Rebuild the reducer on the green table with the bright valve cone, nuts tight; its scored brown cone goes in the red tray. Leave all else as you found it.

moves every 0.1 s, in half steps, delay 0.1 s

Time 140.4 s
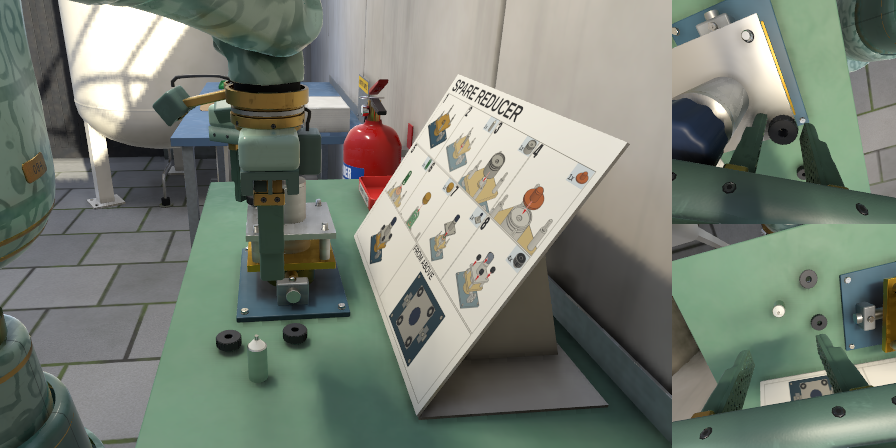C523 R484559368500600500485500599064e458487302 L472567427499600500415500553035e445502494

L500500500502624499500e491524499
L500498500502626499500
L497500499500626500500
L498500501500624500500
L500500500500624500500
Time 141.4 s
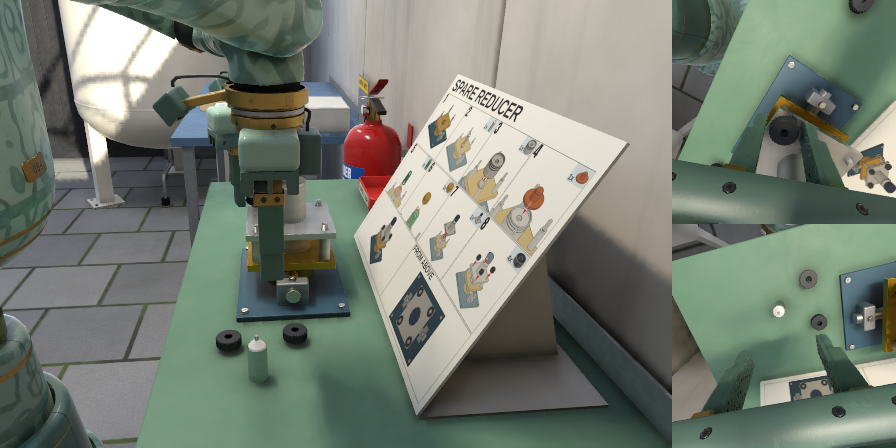C523 R484559368500600500485500599064e458487302 L472567427500600500594500533035e442511493

L499498498500552500500
hold
hold
hold
L498500501500498500465
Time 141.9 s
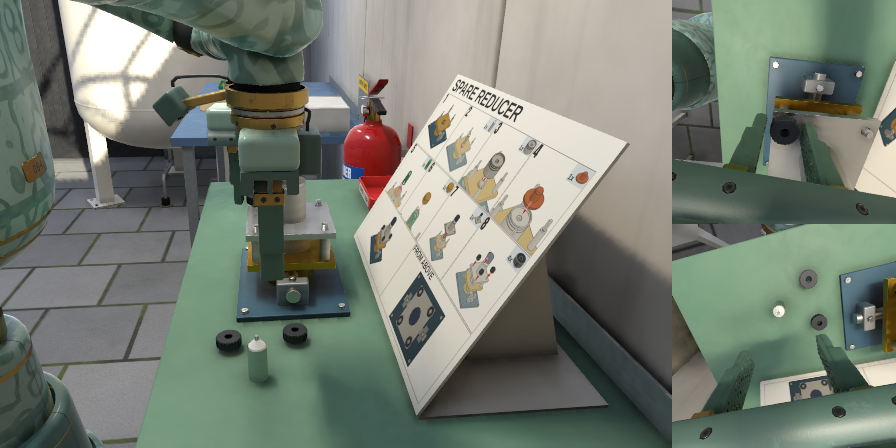C523 R484559368500600500485500599064e458487302 L472567427500600500600500500035e441513493

hold
hold
hold
L498500501501474502500e499502498
L498500501500426500500
L498500501500390500500
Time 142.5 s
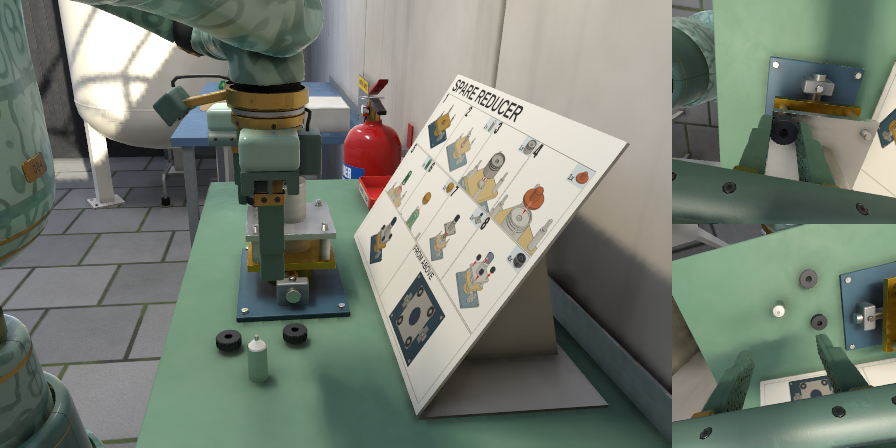C523 R484559368500600500485500599064e458487302 L472567427500600500600500507025e441513493

L498498501500376500500
L498498501500374500500
L498498501498376501500
L498498501498376501500
L498498501500374500500
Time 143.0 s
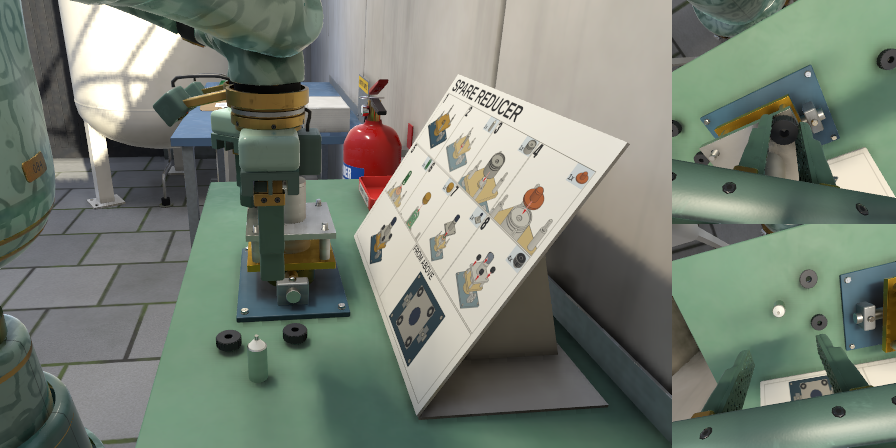C523 R484559368500600500485500599064e458487302 L472567427500600500543500590025e443508493

L498498501500374500500
L498498501498374501500e505486502
L498498501498376501500
L498498501498376501500
L498498501500376500500
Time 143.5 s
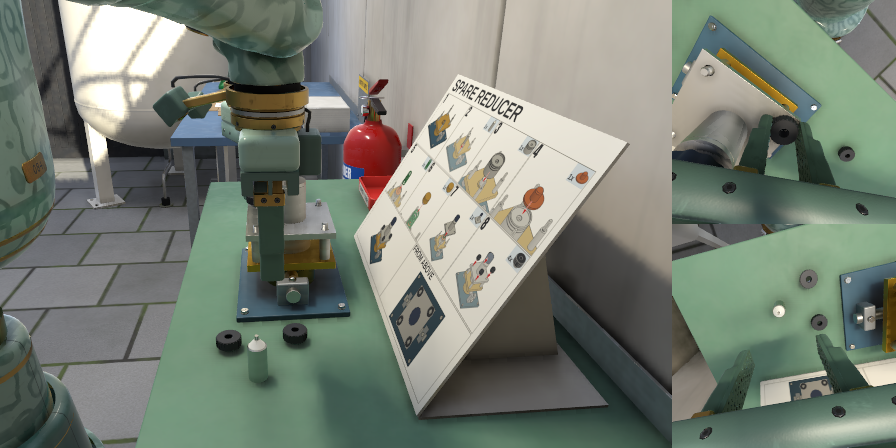C523 R484560368500600500485500599064e458487302 L472567427500600500437500578025e445504494

L498498501500374500500
L498498501500374500500
L498498501500374500500e504486499
L498498501499376498500
L497498499499376498500
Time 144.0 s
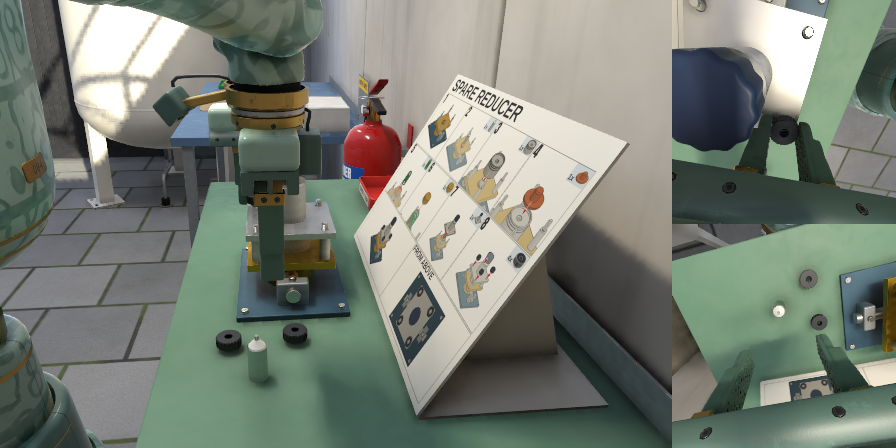C523 R484559368500600500485500599064e458487302 L472567427500600500403500477025e446499494

L497498499500374500500
L497498499500374500500
L497498499500374500500
L497498499500376500500
L497498499498376501500
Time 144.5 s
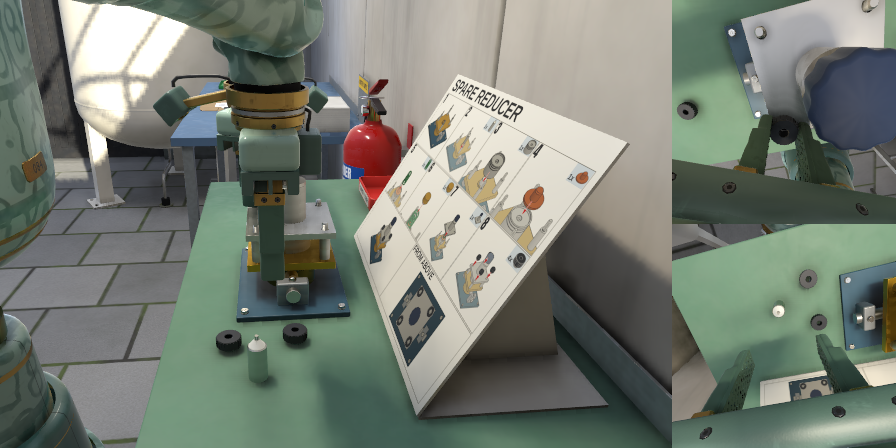C523 R484559368500600500485500599064e458487302 L472567427500600500467500405025e448494493

L497498499498374501500
L497498499500400500510
L497498499500450500500
hold
hold
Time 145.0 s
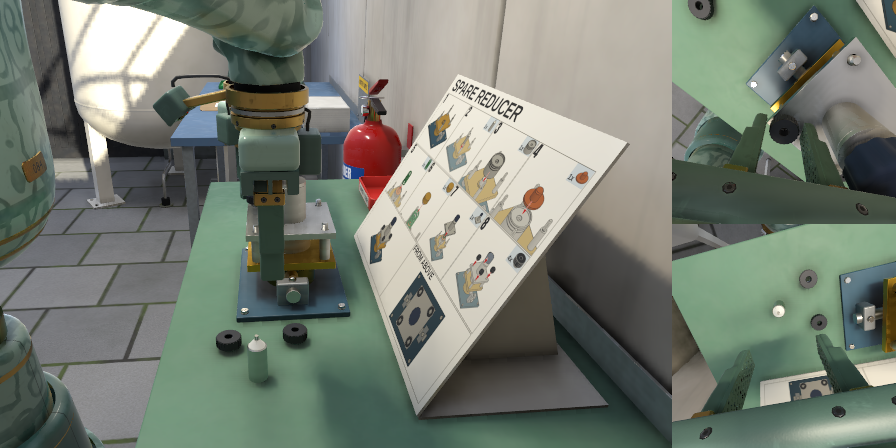C523 R484559368500600500485500599064e458487302 L472567427500600501561501421035e449489492

L500498500499526498500
L500500500500574500500
L500500500500610500500e494526507
L500500500500624500500
L498500501500626500500
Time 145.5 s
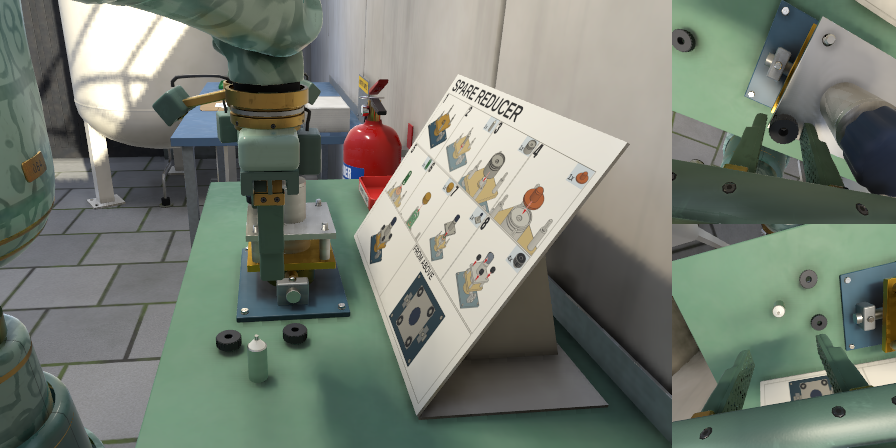C523 R484559368500600500485500599064e458487302 L472567427500600500523500403035e448492492

L498498501502626499500
L500498500502624499500
L500500500500624500500
L500500500500626500500
L498500501500626500500
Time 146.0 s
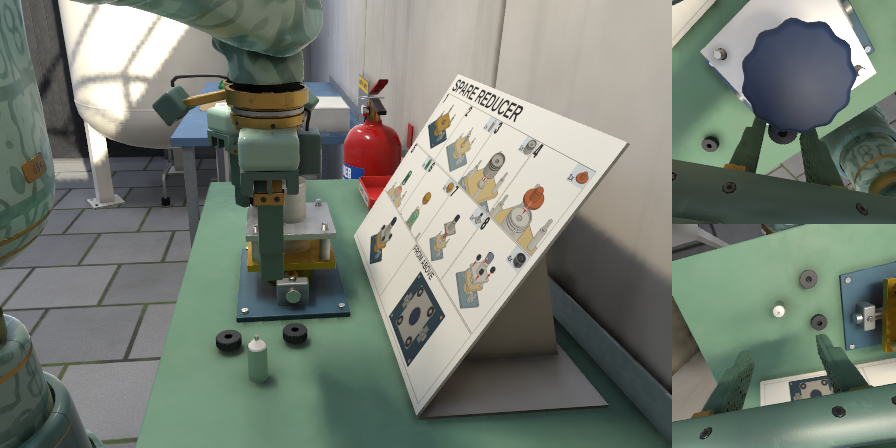C523 R484559368500600500485500599064e458487302 L472567427500600500422500437035e447497493

L498500501502624499500
L498500501500624500500
L500500500500626500500
L500498500500626500500e492524501
L498500501500624500500
